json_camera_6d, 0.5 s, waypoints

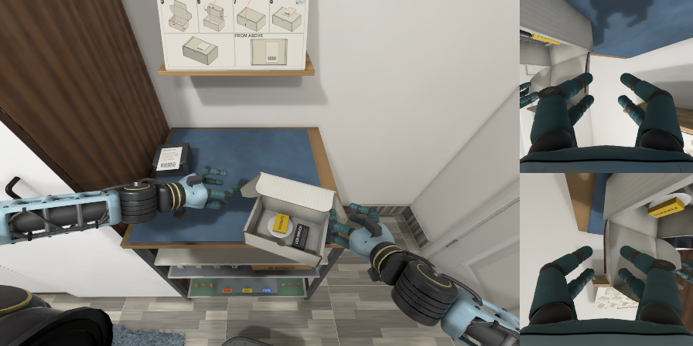R 209 108 540, -19 -35 92, -96 26 -10, 36, tips 19 -26 131, 19 26 131, -19 26 131, -19 -26 131. L -92 33 598, 69 -12 72, -60 -66 46, 36, tips 18 26 131, 19 -26 131, -19 -27 131, -19 26 131. Base. Head 14 48. Camera 647, 0 -67 -74
{"right": {"position": [0.209, 0.108, 0.540], "rotation": [0.203, 0.902, 0.382, -0.960, 0.260, -0.102], "gripper": 0.036, "thumb": [0.019, -0.026, 0.131], "index": [0.019, 0.026, 0.131], "middle": [-0.019, 0.026, 0.131], "ring": [-0.019, -0.026, 0.131]}, "left": {"position": [-0.092, 0.033, 0.598], "rotation": [-0.419, 0.740, 0.526, -0.596, -0.661, 0.456], "gripper": 0.036, "thumb": [0.018, 0.026, 0.131], "index": [0.019, -0.026, 0.131], "middle": [-0.019, -0.027, 0.131], "ring": [-0.019, 0.026, 0.131]}, "base": [0.000, 0.000, 0.000], "head": [0.243, 0.837]}

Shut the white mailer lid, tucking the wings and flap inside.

{"right": {"position": [0.209, 0.108, 0.540], "rotation": [0.204, 0.901, 0.382, -0.960, 0.260, -0.101], "gripper": 0.036, "thumb": [0.019, -0.026, 0.131], "index": [0.019, 0.026, 0.131], "middle": [-0.019, 0.026, 0.131], "ring": [-0.019, -0.026, 0.131]}, "left": {"position": [-0.070, 0.061, 0.587], "rotation": [-0.406, 0.731, 0.549, -0.598, -0.666, 0.446], "gripper": 0.036, "thumb": [0.019, 0.026, 0.131], "index": [0.019, -0.026, 0.131], "middle": [-0.019, -0.027, 0.131], "ring": [-0.019, 0.026, 0.131]}, "base": [0.000, 0.000, 0.000], "head": [0.244, 0.837]}
